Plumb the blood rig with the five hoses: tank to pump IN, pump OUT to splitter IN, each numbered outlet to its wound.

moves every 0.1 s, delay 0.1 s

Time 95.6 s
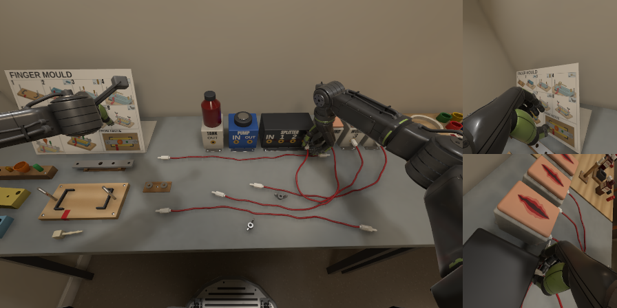C550 R573634373457590505589543488009t515535624i526557625m503559625r488555622l472554609e598571302 L410590360491589546575536444025t515473624i521434625m504433625r488433621l473431609e376544273 E500550

R499499504499502500500t506544475i493476489m501488495r500493497
R499498505499503500500t507545474i495475488
R500499506499503500500i498473487m502487494r501493497
R500499508499503500500m502486494l501499500
R500499508499503500500
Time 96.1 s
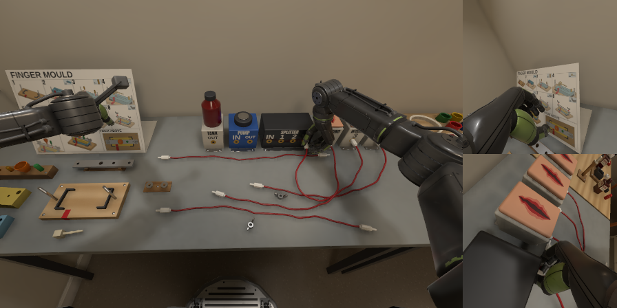C550 R573634375458590505589543484009t514536624i522558626m503560625r487555622l472554609e595571305 L410590361491588546575536444025t515473624i521434625m504433625r488433621l473431609e377544273 E500550

R499499508500503501500
R499499510500503501500
R499498511500503500500
R499498512500503500500t510545474i499472487
R498498514
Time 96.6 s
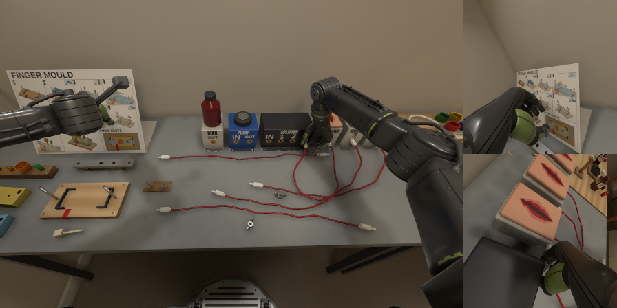C550 R573634378458590503588542478009t510536624i520558626m503561626r487556623l473553609e589571308 L410590361491588546575536445025t515473624i521434625m504433625r488433621l473431609e377544274 E500550

R498498514501502501500
R498498513i499471486m502482491l500499500
R498498512
R498498511502501500500
hold
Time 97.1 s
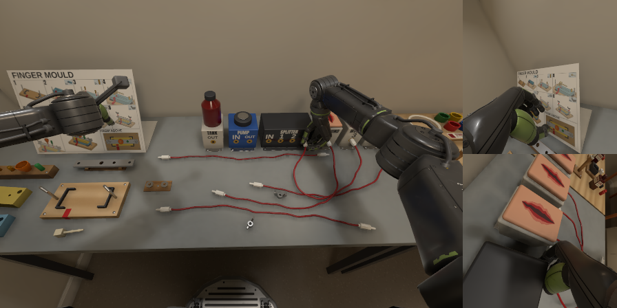C550 R573634380457590504587542475008t508538623i521559627m505563627r486559623l473552610e586570310 L410590361491588546575536445025t515473624i521434625m504433625r488433621l473431609e377544275 E500550

hold
R498498506501498501500
R499499502502496500500
R499499498501495500500
R500499495502495500500
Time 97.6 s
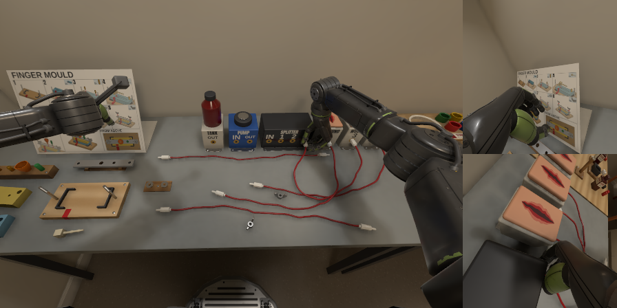C550 R573634379458590506588542479008t510538623i521559627m505562627r487558623l473552609e590571308 L410590361491588546575536444025t515473624i521434625m504433625r488433621l473431609e376544274 E500550

R499499495
R499499496500499500500
hold
hold
R500498498500500500500
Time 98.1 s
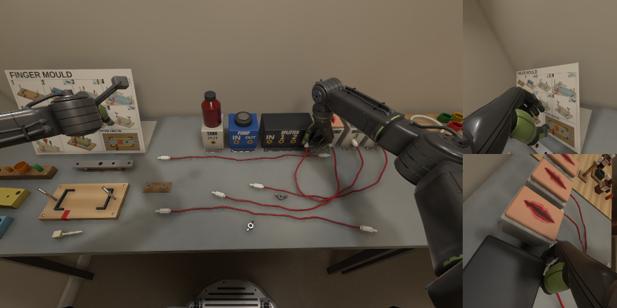C550 R573633376457590505589543484009t512537624i522559627m506562627r487557623l473552609e593571304 L410590360491589546575536444025t515473624i521434625m504433625r488433621l473431609e376544272 E500550

hold
hold
hold
Rm499483492
R501499496t507537481i498476489m499486493r501495497l499503500
R501499495499500500500t504515494i499491495m499496496r500503498l499508500
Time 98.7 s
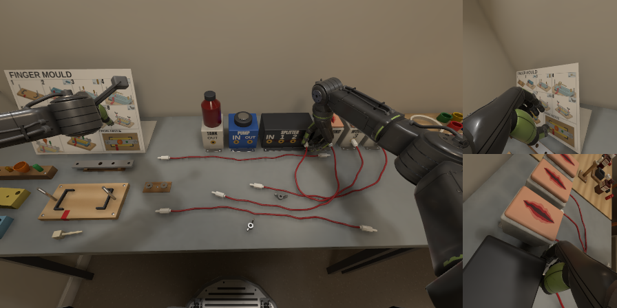C550 R573633376457590506589543484009t512537624i522559627m504561627r487557623l473552609e594571304 L410590360491589546575536444025t515473624i521434625m504433625r488433621l473431609e376544272 E500550

Rt503495500i500505499m500503499r500509499l500514500
Rt503491500i500508499m500505499r500510500
Rt502490500i500508499m500505499r500509500
Rt501492501i500505500m500503500r500503500l500505500
R501500499t500497500i500501500m500501500
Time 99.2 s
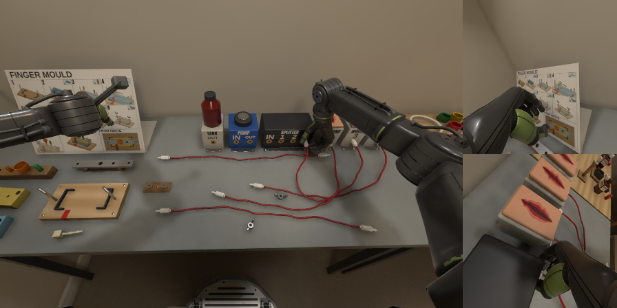C550 R573633376457590505589543484026t515527624i521567625m504567625r487568621l473567609e594571304 L410590360491588546575536445025t515473624i521434625m504433625r488433621l473431609e376544273 E500550

Rt500500501
Rt500502500
R500498498
R502495497
R504491497
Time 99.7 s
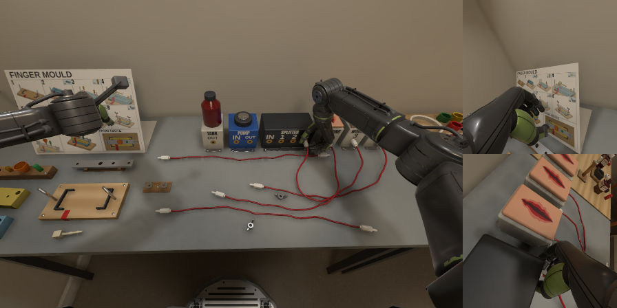C550 R573633375458590505589543484025t515527624i521567625m504567625r487567621l472569610e594571304 L410590360491589546575536444025t515473624i521434625m504433625r488433621l473431609e376544272 E500550

R505483493
R507475488501499499500
R508468482502497498500
R508463476503495496500
R508460472505494494500
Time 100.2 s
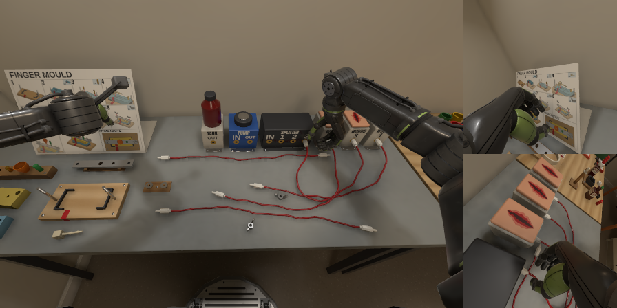C550 R577621370460591506590541487025t515527624i521567625m504567625r487567621l472569610e602567300 L410590360491589546575536444025t515473624i521434625m504433625r488433621l473431609e376544272 E500550

R508460470506492492500e526482480
R507461469506491492500
R507463469506491492500
R507465471505493493500
R506471475504494494500e514482485
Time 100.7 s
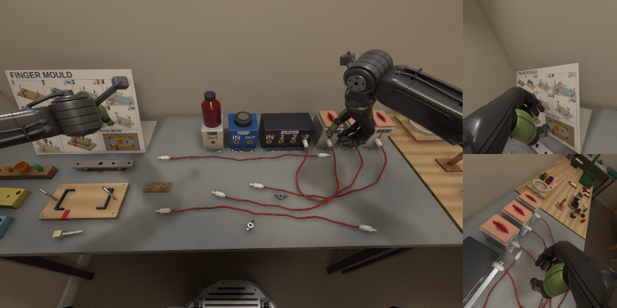C550 R581601354472595512596527505025t515527624i521567625m504567625r487567621l472569610e616558289 L410590361491589546575536444025t515473624i521434625m504433625r488433621l473431609e376544273 E500550

R504479483502496496500e509481488
R503486489501498498500e505489493
R501493494e502499498
Re500502500
hold
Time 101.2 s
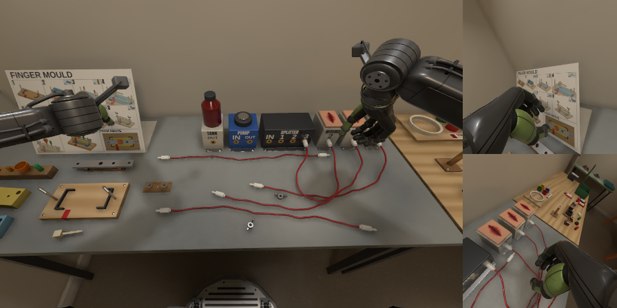C550 R583593347477596514597522511025t515527624i521567625m504567625r487567621l472569610e621553283 L410590361491588546575536444025t515473624i521434625m504433625r488433621l473431609e376545273 E500550

hold
hold
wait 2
R500499500
hold
hold
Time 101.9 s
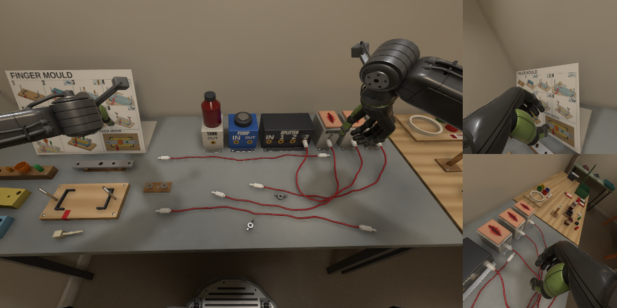C550 R583593348477596513597522511025t515527624i521567625m504567625r487567621l472569610e620553283 L410591361491589546575536444025t515473624i521434625m504433625r488433621l473431609e376544273 E500550

hold
R495500498500498500500
R489502497500496499500
R478505494501492498500e495495506
R468508492501488498500e493492509
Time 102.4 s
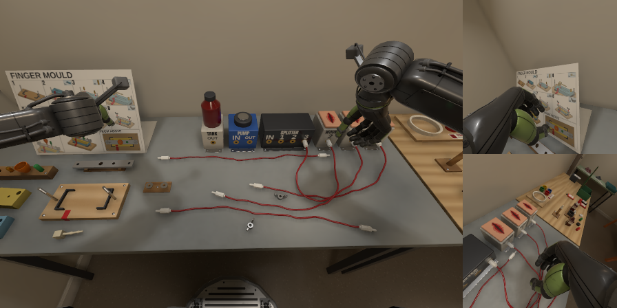C550 R579594347477597513597521515025t515527624i521567625m504567625r487567621l472569610e620553284 L410591361491589546575536444025t515473624i521434625m504433625r488433621l473431609e376544273 E500550

R458509490501485497500
R452511489501484497500
R450512488501483497500e480498522
R450513488501482497500e477493523
R451512488501482497500e473496524
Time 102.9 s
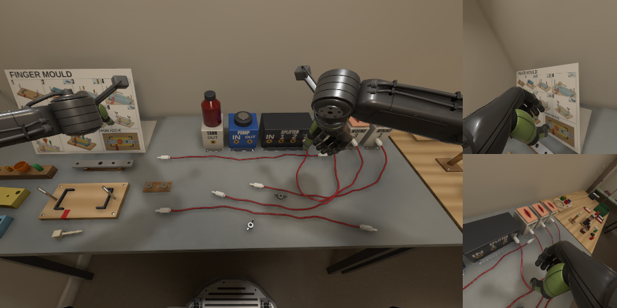C550 R555599342480598508589515543025t515527624i521567625m504567625r487567621l472569610e612550293 L410590361491589546575536444025t515473624i521434625m504433625r488433621l473431609e376544273 E500550

R450512488501482497500e469500525
R451513488501483496500
R450512488502482497500
R451512489502482497500
R451512488501482497500
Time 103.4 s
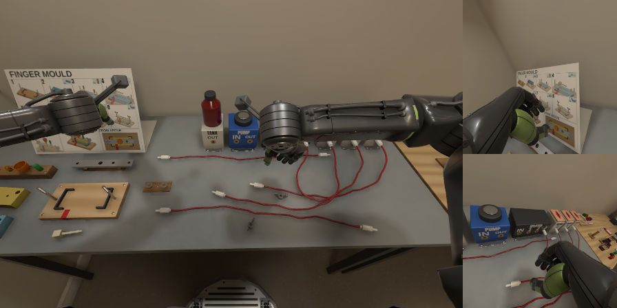C550 R528607336485599505570508571025t515527624i521567625m504567625r487567621l472569610e595551306 L410590361491589546575536444025t515473624i521434625m504433625r488433621l473431609e377544273 E500550

R451513488501483497500e458504517
R453514489501483497500e458503514
R457518490501483497500
R463523490501484498500
R471525492501486498500
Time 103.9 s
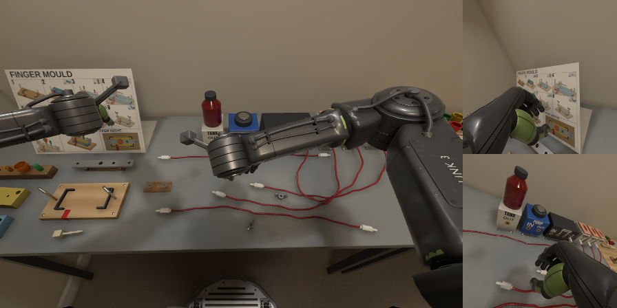C550 R502617330491600502543502590025t515527624i521567625m504567625r487567621l472569610e572555315 L410590361491589546575536444025t515473624i521434625m504433625r488433621l473431609e377544273 E500550

R480524494501489498500
R487519496501493499500
R493511497501497500500
R498505498e497509499
R500500499500500501500
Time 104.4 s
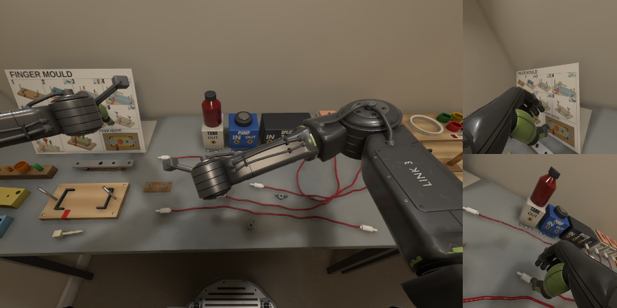C550 R493627328494600502530500595025t515527624i521567625m504567625r487567621l472569610e562561316 L410590361491589546575536444025t515473624i521434625m504433625r488433621l473431609e377544273 E500550

hold
hold
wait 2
R502499499
hold
hold
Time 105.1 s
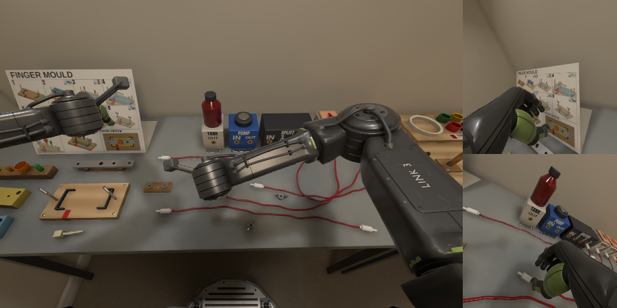C550 R493627328493600502530500595025t515527624i521567625m504567625r487567621l472569610e562563315 L410591361491589546575536444025t515473624i521434625m504433625r488433621l473431609e377544273 E500550

hold
R501504500
R501509500
R501516500
R500521499
R500521499500501500500
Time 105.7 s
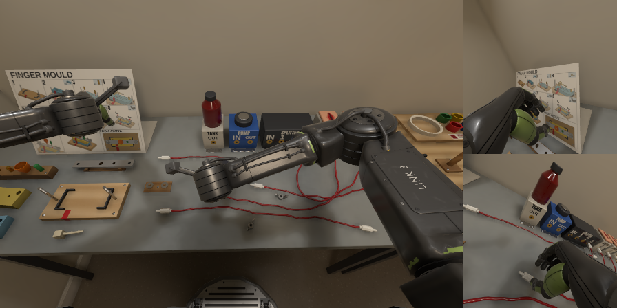C550 R493632329493600502530500595025t515527624i521567625m504567625r487567621l472569610e562566315 L410591361491589546575536444025t515473624i521434625m504433625r488433621l473431609e377544273 E500550

R500519499e495509499
R500512500
R501507499
hold
hold
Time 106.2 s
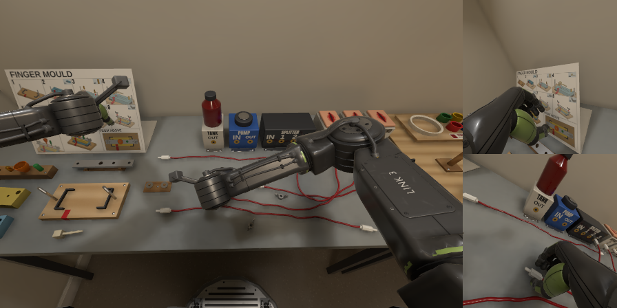C550 R493640329493600502531500595025t515527624i521567625m504567625r487567621l472569610e561570314 L410590361491589546575536444025t515473624i521434625m504433625r488433621l473431609e377544273 E500550

hold
R501501499t500505500i500496500m500495500r500495500l500494500
R502503498501501500500
R502505498i500495500m500495500r500495500l500494500
R501505499t499504500i500495500m500495500r500495500l500494500
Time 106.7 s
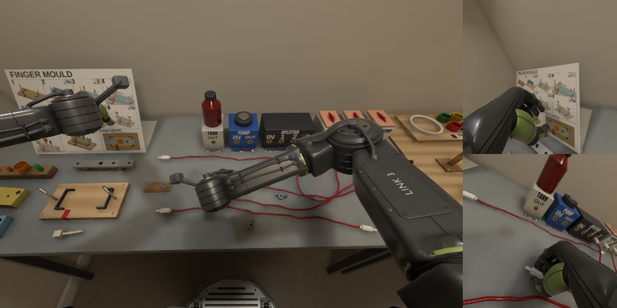C550 R493642328493600503532499595017t516531624i521563625m504563625r487563621l472564610e561571314 L410590361491589546575536444025t515473624i521434625m504433625r488433621l473431609e377544273 E500550

R501505499t499504500i500495500r500495500l500494500
R501505498499500500500t500505500i500495500m500496501r500495500l500494500
Rt500502499i500499499m500501500r500495500
Rt501515495i500493497m500497499l500499500
Rt503528488i499487494m500494497
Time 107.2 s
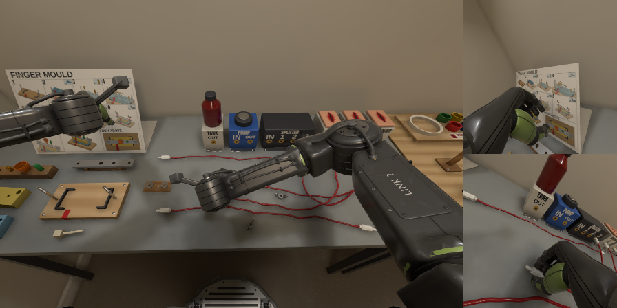C550 R493642329493600503532499595013t515532625i521559625m504559625r487556622l472556610e560571314 L410590361491589546575536444025t515473624i521434625m504433625r488433621l473431609e377544273 E500550

Rt505537482i499482492m501491496
Rt505534483
R502504498
hold
Rt504533484i498481493m500491497
hold
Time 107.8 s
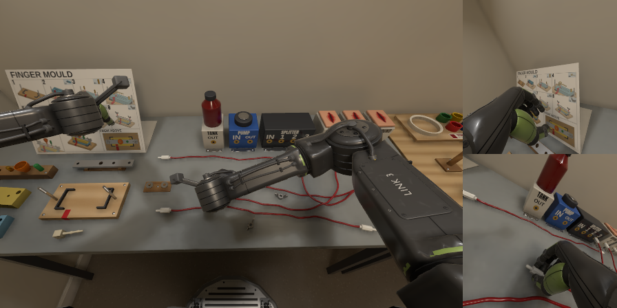C550 R493642329493600503532499595009t516536624i522559625m505559624r487555622l472557610e560572314 L410590361491589546575536444025t515473624i521434625m504433625r488433621l473431609e377544273 E500550

hold
R502498498t504534483i500480492m500490497r500499500l501499500
R502491498
R504478500
R507468501e508480503
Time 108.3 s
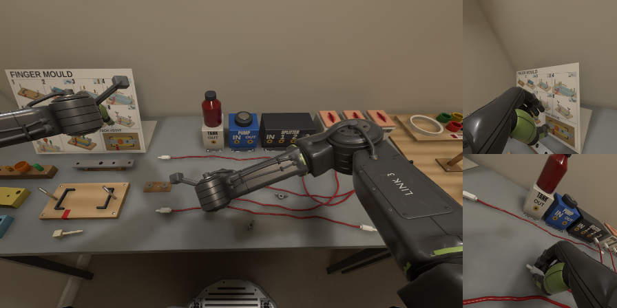C550 R493640329493600502532500595009t515537623i522560626m504560626r487555622l473556610e561571314 L410590361491589546575536444025t515473624i521434625m504433625r488433621l473431609e377544273 E500550

R516464501t504534483i497479491m501488495r500497499l500499500e516476502
R525462502e527474500
R534465503e536477496
R539469504e540479492
R538473504499503501500e539481490
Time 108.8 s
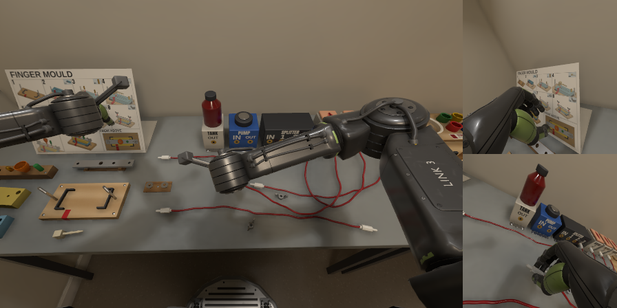C550 R504622330493600503532500595009t515537623i521560626m504560626r487554622l473555610e573559314 L410590361491589546575536444025t515473624i521434625m504433625r488433621l473431609e377544273 E500550

R536477504498507502500
R532483504497511503500
R530490505497513504500
R529498507496515505500
R530503508496517505500
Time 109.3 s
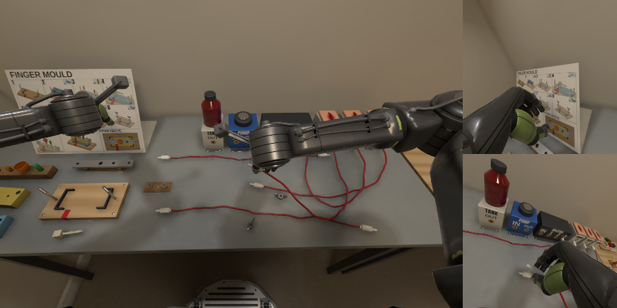C550 R522611333488599500545505589009t515537623i521560626m504560626r487554622l473555610e592553308 L410590361491589546575536444025t515473624i521434625m504433625r488433621l473431609e377544273 E500550

R530506509496517505500e520503488
R529507509496517505500
R529507508496517505500
R530507508496517505500
R530507509496517505500
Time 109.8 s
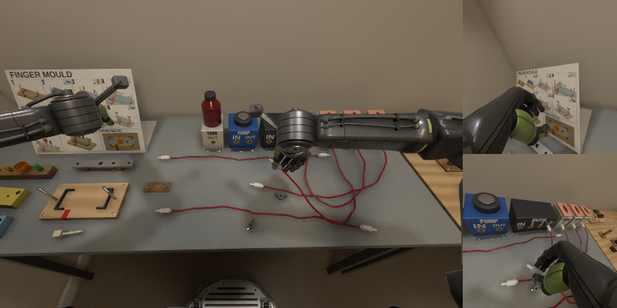C550 R537615338478597498570518569009t515537623i521560626m504560626r487554622l473555610e603555301 L410590361491589546575536444025t515473624i521434625m504433625r488433621l473431609e377544273 E500550

R529507509496517505500
R529507509496517506500
R529507508496517506500e514501487
R529507508496517505500
R529507508496517505500
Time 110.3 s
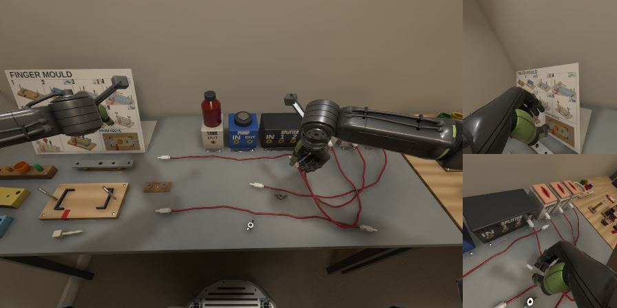C550 R553619343466594499585531542009t515537623i521560626m504560626r487554622l473555610e612558293 L410590361491589546575536444025t515473624i521434625m504433625r488433621l473431609e376544273 E500550

R524510508496516505500
R518513508496516505500
R509515507496514504500
R503516506497511503500
R499513504499506502500
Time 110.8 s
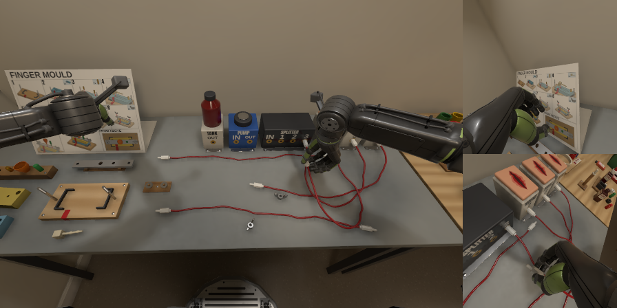C550 R563626348458591503590541512009t515537623i521560626m504560626r487554622l473555610e614561290 L410590361491589546575536444025t515473624i521434625m504433625r488433621l473431609e376544273 E500550

R498508502500503501500
R499503500
hold
R500499499
hold
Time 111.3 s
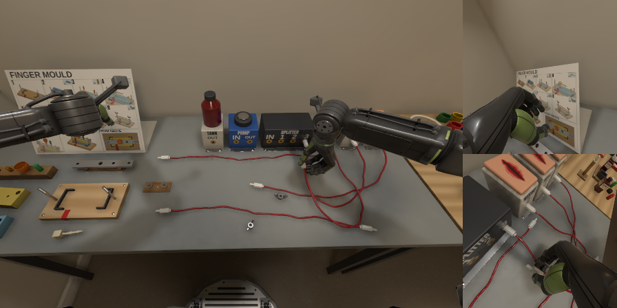C550 R563630350456590505590543505009t515537623i521560626m504560626r487554622l473555610e613563291 L410590361491589546575536444025t515473624i521434625m504433625r488433621l473431609e376544273 E500550

hold
hold
R500499499
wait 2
R499501505
R499502513499501500500
R499504523
R498506531499501500500e479502518
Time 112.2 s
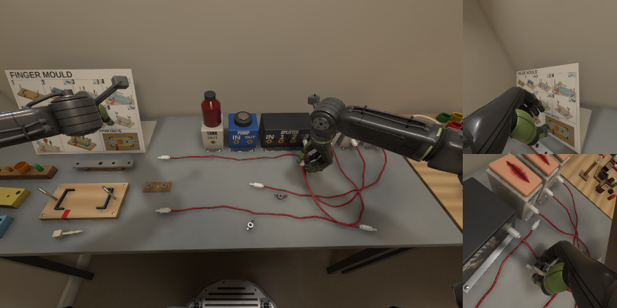C550 R562631354456590504590543504009t515537623i521560626m504560626r487554622l473555610e611564293 L410590361491589546575536444025t515473624i521434625m504433625r488433621l473431609e376544273 E500550

R498506533500501500500e477500519
R499504530500501500500
R499501524
R500499518501501500500
R501499513
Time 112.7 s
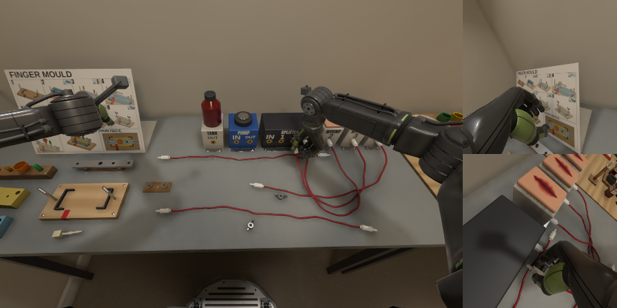C550 R562633370456590504590544502009t515537623i521560626m504560626r487554622l473555610e600565302 L410590360491589546575536444025t515473624i521434625m504433625r488433621l473431609e377544272 E500550

R501500509
R500499506
R500499504
hold
hold
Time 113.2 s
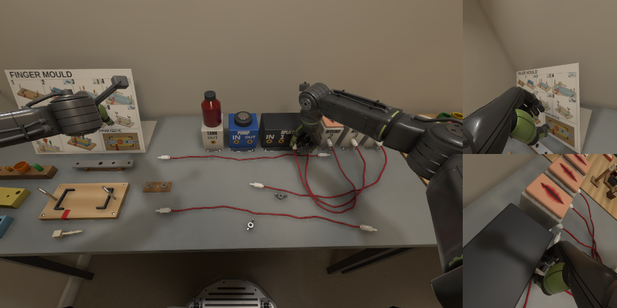C550 R562633374456590505590543502009t515537623i521560626m504560626r487554622l473555610e596565305 L410590361491589546575536444025t515473624i521434625m504433625r488433621l473431609e376544273 E500550

R501499502500501500500t505538479i499475489m501487494
R500499504499502500500t506541476i499473488m501485493
R500499506499502500500t507542475
R499499507499502501500i499473487
R499499508499503501500t507543475i499472487r501498500l500499500
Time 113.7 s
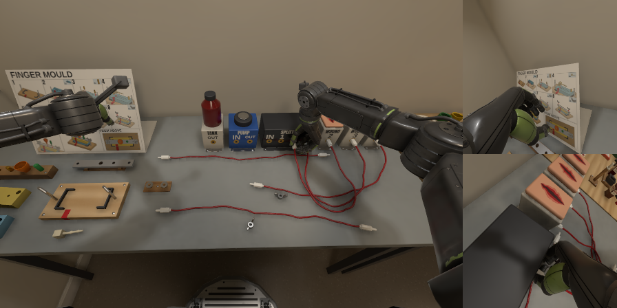C550 R562633376457590504590543499009t514537623i520560626m503560626r487554622l473555610e593566306 L410590361491588546575536444025t515473624i521434625m504433625r488433621l473431609e377544273 E500550

R500499509499503500500
R499499510500502500500
R499499511501502501500
R499498513501502501500
R499498515501502501500
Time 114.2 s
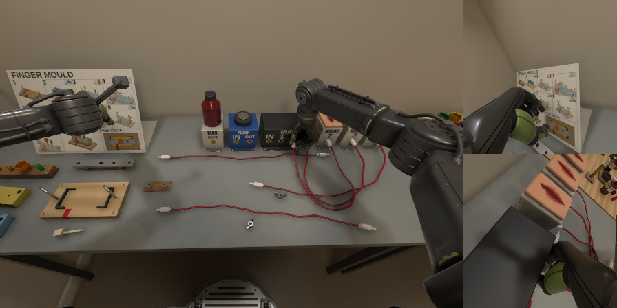C550 R561633378457590503590543492008t512538623i521560626m503562627r487555623l473554610e589566310 L410590361491588546575536445025t515473624i521434625m504433625r488433621l473431609e377544275 E500550

R498498516501502501500m502482492r501490496
R498498517501502501500
hold
R498498515
hold
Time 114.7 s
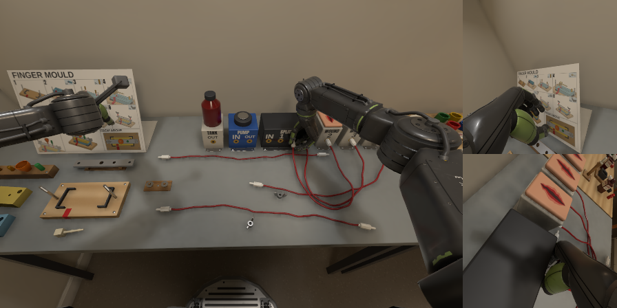C550 R561633380457590502590543487008t509539623i521560626m501563627r485556623l473554610e584567312 L410590362491588546575536445025t515473624i521434625m504433625r488433621l473431609e377544275 E500550

hold
R497497514503502501500
R495497514502503501500
R494496514501504502500
R493495514501504502500
hold
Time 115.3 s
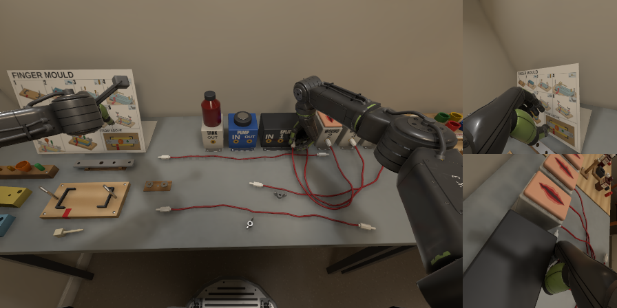C550 R561633380457590502589542483008t508539622i521561626m501563628r485557624l473554610e582567312 L410590362491588546575536445025t515473624i521434625m504433625r488433621l473431609e376544275 E500550

hold
R496495514503499501500
R498494514
R500493513503499501500
R502493513504498501500
